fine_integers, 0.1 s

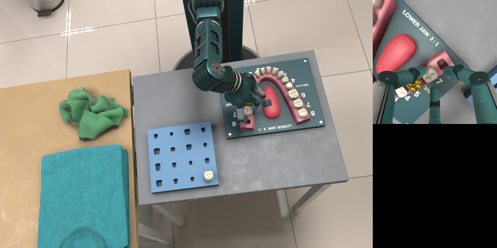R 421 106 78, 13 15 -98, 36 -93 -10, 37, tips 0 -26 153, 22 13 153, -24 14 152. Base. Camera 868 64 1110, -36 -13 -92, -3 99 -12
42082,10592,7762,-29537,-5479,-2320,3659,0,-2625,15252,2223,1283,15262,-2414,1394,15245,0,0,0

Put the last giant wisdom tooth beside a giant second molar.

45309,8779,7848,-30260,-2377,-2097,3610,0,-2660,15249,2252,1342,15260,-2214,1294,15245,-1,-6,4
